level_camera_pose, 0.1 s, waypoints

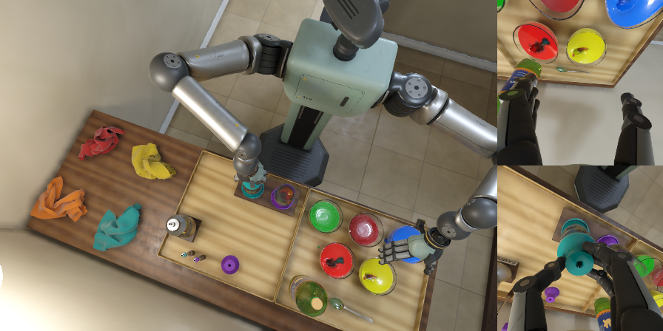R 7 1003 229, 9 100 3, 98 -10 18, 37, tips 0 -29 143, 23 13 148, 0 25 146, -23 14 146. L 508 949 -73, -16 87 -47, 95 0 -33, 126, tips 0 75 145, 23 -74 147, 0 -74 146, -23 -74 147. Base. Camera 1232, -1 96 27, 100 1 0
R502751307509600503598490518037t500500500i500500500m500500500r500500500 L627737232484587453595500467126t500500500i500500500m500500500r500500500 B500500500

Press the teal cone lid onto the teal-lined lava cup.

R502750307509600503598491518022t500539482i500474487m500480493r500482492 L627737232484587453595500468125t500499500
